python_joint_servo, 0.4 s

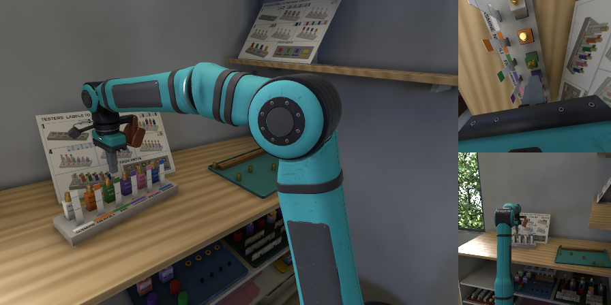R joints -36 14 86 0 80 93, 661 428 133, 0 0 -100, 85 53 0, 0. Camera -93 339 488, 86 -34 -38, -35 -94 5
arm.servo_j([-0.620, 0.240, 1.498, -0.003, 1.399, 1.630])
arm.gripper.move(0.000)

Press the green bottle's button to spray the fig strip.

arm.servo_j([-0.653, 0.246, 1.524, -0.001, 1.367, 1.662])
